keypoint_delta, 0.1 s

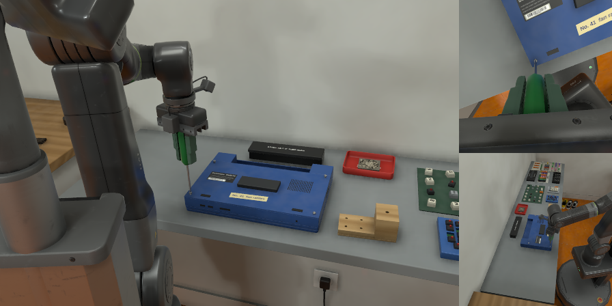R -124 471 873, 0 100 0, 79 0 -61, 24. Base. Camera 1438, -3 47 88, 100 5 0

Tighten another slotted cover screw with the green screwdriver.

R500498499522500491476501512 B500500500
